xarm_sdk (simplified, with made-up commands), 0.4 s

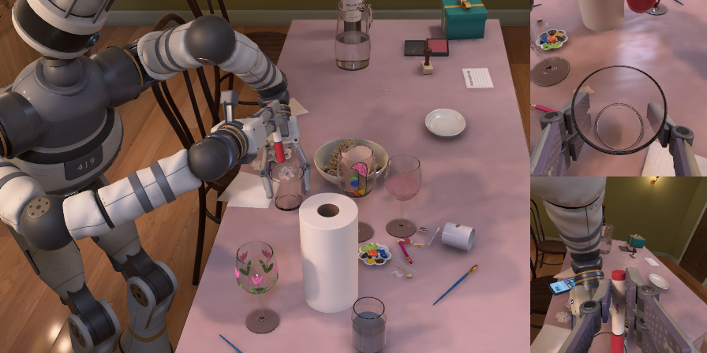R 403 233 247, -34 92 -18, 90 37 21, 14. L 403 268 56, 59 -46 -67, -61 -79 0, 65. Camera 1256 -558 920, -61 55 -57, 70 71 -7
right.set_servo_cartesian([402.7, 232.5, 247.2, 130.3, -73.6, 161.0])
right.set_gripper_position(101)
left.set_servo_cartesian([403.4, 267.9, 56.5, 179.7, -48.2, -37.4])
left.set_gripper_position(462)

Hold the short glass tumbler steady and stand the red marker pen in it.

right.set_servo_cartesian([404.9, 241.8, 243.1, 123.6, -86.5, 156.9])
right.set_gripper_position(66)
left.set_servo_cartesian([403.4, 267.5, 54.4, 179.7, -48.2, -37.4])
left.set_gripper_position(368)
